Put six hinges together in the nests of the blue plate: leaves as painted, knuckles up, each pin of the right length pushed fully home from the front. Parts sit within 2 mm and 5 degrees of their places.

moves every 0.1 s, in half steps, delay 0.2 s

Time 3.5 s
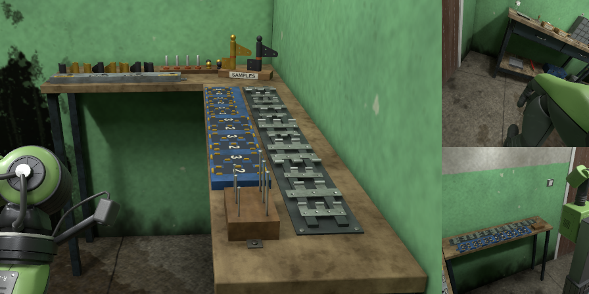C522 R447604329518598488462496408021t517521606i517572608m506544574r490540566e375547359

R466516453490532493500
R481508472494520495500
R492502489
hold
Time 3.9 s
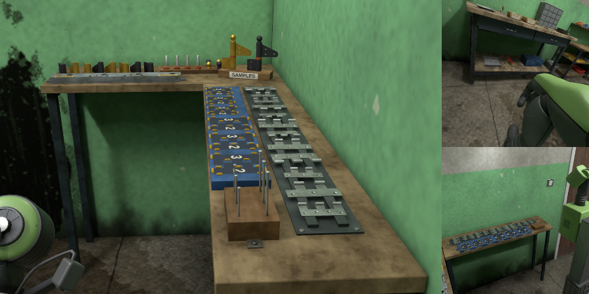C522 R440608318520595477440493420021t517521606i517572608m506544574r490540566e374546357

hold
hold
R500496500
R500484500e500484500
R500470500e500468500
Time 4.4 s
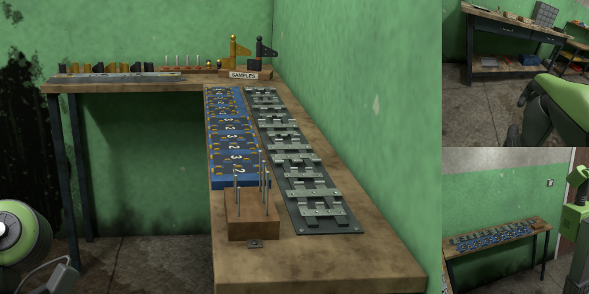C522 R440608317520595477439493421021t517521606i517572608m506544574r490540566e374546357

R500456500e500458500
R499448502e499454497
R500444500e499454497
R498450499e499454497
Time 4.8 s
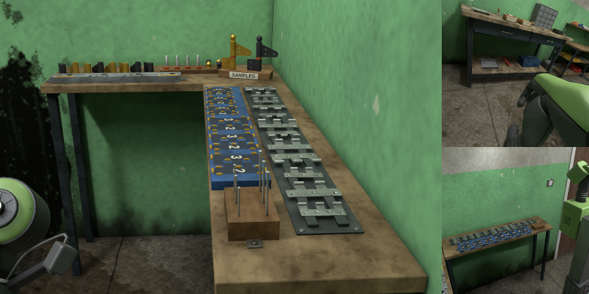C522 R440599317520595476440493421021t517521606i517572608m506544574r490540566e374538357

R498454499e498456499
R497456501e500456500
R497456501e500456500
R500456500e500456500
